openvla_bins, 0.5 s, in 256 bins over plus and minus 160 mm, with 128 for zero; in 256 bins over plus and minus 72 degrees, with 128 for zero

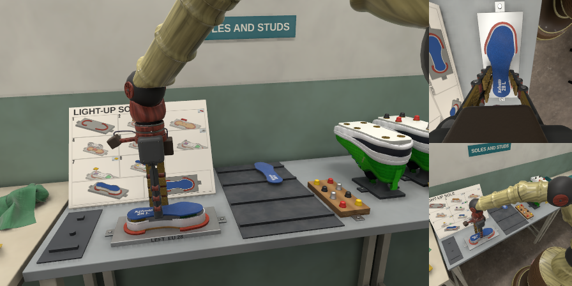R -135 148 681, 4 95 30, 17 29 -94, 41. Base. Camera 1202, -4 -95 -30

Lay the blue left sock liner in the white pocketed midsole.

129 136 130 128 129 128 74 128 128 128
